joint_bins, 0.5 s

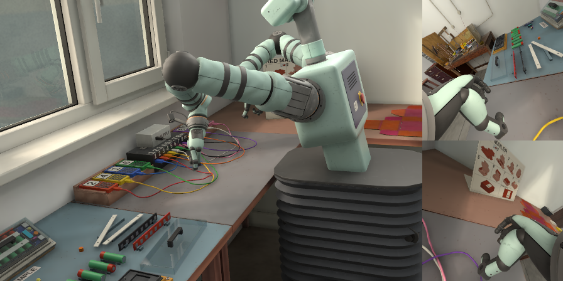R joints 108 69 -98 127 -134 135 -28, 405 -275 98, 16 -9 -98, -51 -86 -1, 31, tips 12 9 91, 13 70 91, 5 37 62. L joints 120 74 -113 131 -122 123 -20, 379 300 103, 14 9 -99, 58 -82 0, 31, tips 13 -10 91, 13 -70 92, 5 -36 62. Torso joints 157. Base. Camera -233 1386 573, 43 -85 -30, -90 -42 -8

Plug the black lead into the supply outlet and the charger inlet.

126 150 128 143 130 128 134 99 128 128 128 128 128 128 128 128 128 128 128 128 128 128 128 128 99 128 128 128 128 128 128 128 128 128 128 128 128 128
